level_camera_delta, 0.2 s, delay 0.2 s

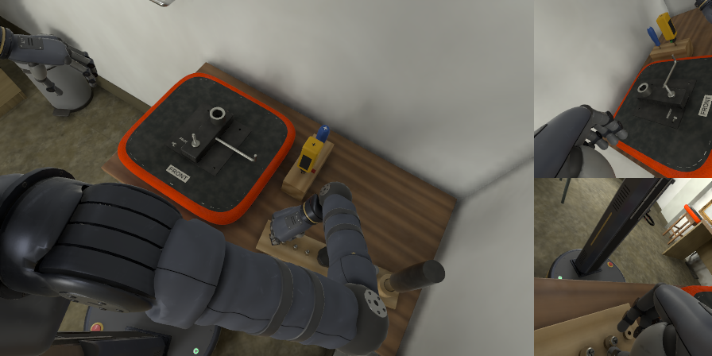R 99 862 223, -1 100 0, -95 -1 -32, 9, tips 15 30 124, 15 65 125, 6 43 74, -10 40 66, -22 39 60. L -403 602 505, 10 99 4, -92 10 -37, 61, tips 15 -9 125, 21 -85 126, 4 -85 125, -12 -86 122, -27 -88 109. Base. Camera 902, 5 90 43, 100 -6 0

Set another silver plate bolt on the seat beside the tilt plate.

R499509500500500500499t500501500i500499500m500500500r500500500l500500500 L500500500t500500500i500499500m500500500r500500500l500500500 B500500500
